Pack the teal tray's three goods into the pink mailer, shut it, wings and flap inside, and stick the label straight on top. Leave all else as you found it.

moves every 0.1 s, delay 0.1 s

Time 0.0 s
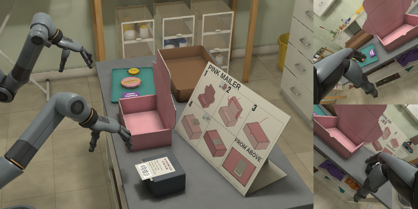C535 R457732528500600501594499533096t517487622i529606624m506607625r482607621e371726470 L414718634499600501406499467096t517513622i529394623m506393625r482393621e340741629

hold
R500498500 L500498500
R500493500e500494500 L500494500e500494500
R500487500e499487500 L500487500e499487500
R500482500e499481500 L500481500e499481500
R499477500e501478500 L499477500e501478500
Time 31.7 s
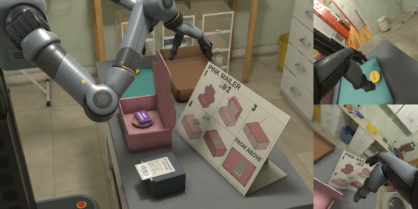C535 R524671568500600500597500523096t517487622i529606623m506607625r482607621e458674501 L471740704500600499598500522073t517498624i528408625m506408625r483408621e420651700

hold
L499500500
hold
hold
L497512496
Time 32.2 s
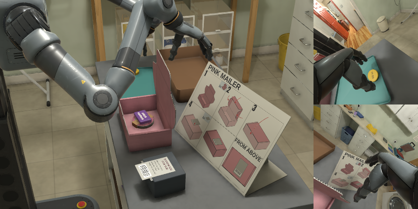C535 R524671568500600500597500523096t517487622i529606623m506607625r482607621e458674501 L471741705500600500598500522073t517498624i528408625m506408625r483408621e420651700

L494523492
L493527491
L494525493500499500500
L496523495e504509493
L498519498
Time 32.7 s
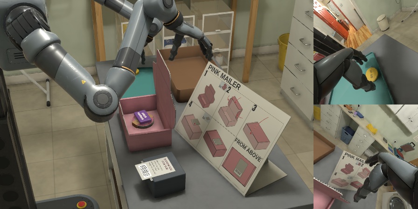C535 R524671568500600500597500523096t517487622i529606623m506607625r482607621e458675501 L468753701500600500597500523073t517498624i528408625m506408625r483408621e421658696

L500516500
L499515499
L500508499
L500502500
hold
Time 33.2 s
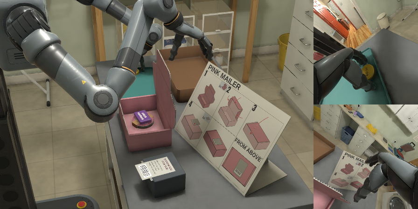C535 R524671568500600500597500523096t517487622i529606623m506607625r482607621e458675501 L468760700500600500597501523074t517498624i528408625m506408625r483408621e423661694

Lt500499500i500503500m500503500r500502500
Lt500493500i499509500m500508500r501508500
Lt500490500i499512500m500512500r501511500
Lt500490500i499512500m500512500r501511500
L500501500t500490500i499511500m500512500r501512500
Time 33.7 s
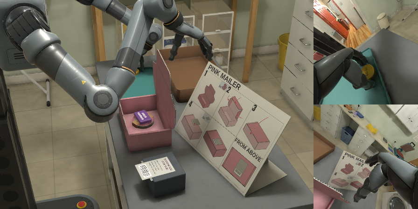C535 R524671568500600500597500523096t517487622i529606623m506607625r482607621e458675501 L468760701500600500597500523054t517490624i527420625m506419625r484419621e423661694

Lt500503500i500499500m500505500r500505500
Li500497500m500505500r500505500
Lt500497500i500504500m500499500r500504500
Lt501489499i499508499m500501499r500502500
Lt501484498i499511499m500502499
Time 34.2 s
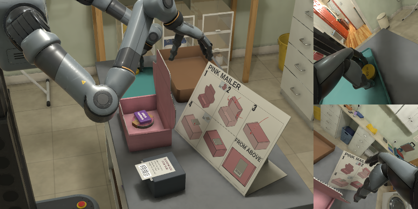C535 R524671568500600500597500523096t517487622i529606623m506607625r482607621e458675501 L468760701500600500597500523047t517488624i526424625m506425624r485428621e423661694

Lt501485498m500504499r500502500
Lt501486498i499511498m500505499r500504500
Li499512498m500506499r500504500
hold
Lt502486498m500505499
L500499500
